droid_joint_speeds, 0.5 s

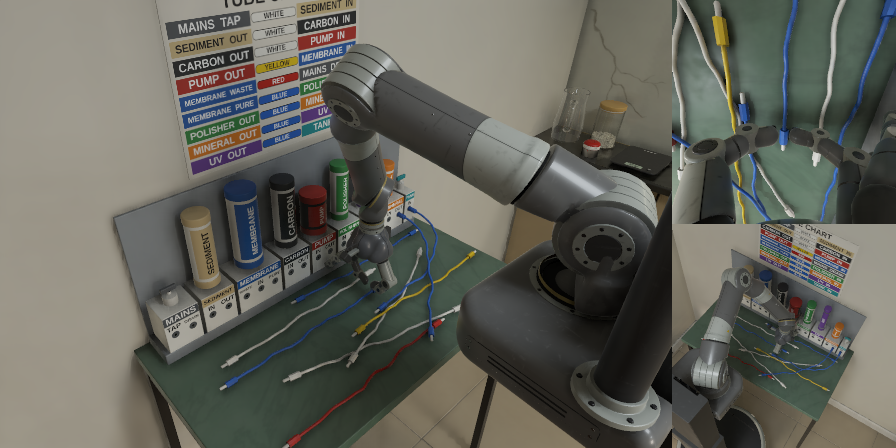R joints -25 66 -37 105 -100 -42 130, 559 -50 896, -1 0 -100, 100 6 -1, 12, tips 0 -19 158, 30 125 157, 0 17 160, -30 125 157. Torso joints 970. Base. Camera -139 623 1715, 65 -53 -55, -63 -78 0

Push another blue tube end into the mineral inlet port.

[0.04, 0.11, 0.07, -0.08, 0.07, 0.07, -0.06, 0.93, 0.000, 0.002, 0.000, 0.000, 0.000, 0.000, 0.000, -0.002, 0.000, 0.000, 0.000, 0.000, 0.000, 0.000, 0.000, 0.000]
